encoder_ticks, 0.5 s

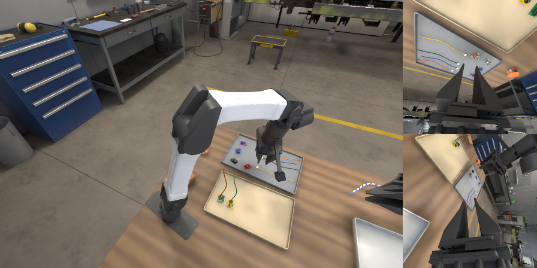R joints -3 28 84 83 25 -2, 380 -165 172, -5 91 -41, 23 41 88, 19. L joints 32 15 87 72 105 58, 357 125 120, 23 16 -96, -47 88 3, 24. Camera -95 50 649, 57 43 -70, 61 -80 0
2009,2362,3009,2991,2330,2027,19,2407,2216,3037,2864,3237,2711,24

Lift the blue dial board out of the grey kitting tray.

2009,2362,3009,2991,2330,2027,19,2165,2392,2921,2841,3126,2467,24
